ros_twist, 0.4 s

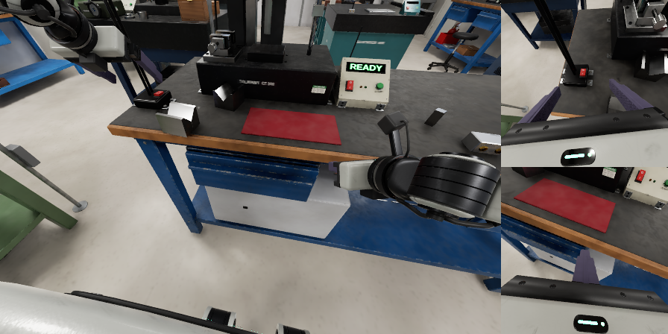R 501 -140 263, 72 19 -67, 27 -96 2, 0. L 612 440 402, 68 15 -71, 22 -98 0, 122. Camera 148 15 604, 67 13 -73, 19 -98 0

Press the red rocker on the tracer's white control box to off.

right_twist: {linear: {x: 0.135, y: -0.135, z: 0.109}, angular: {x: 0.02, y: -0.15, z: -0.18}}
right_gripper: {position: 0.000}
left_twist: {linear: {x: -0.002, y: -0.001, z: 0.001}, angular: {x: 0.00, y: -0.01, z: -0.01}}
left_gripper: {position: 0.128}
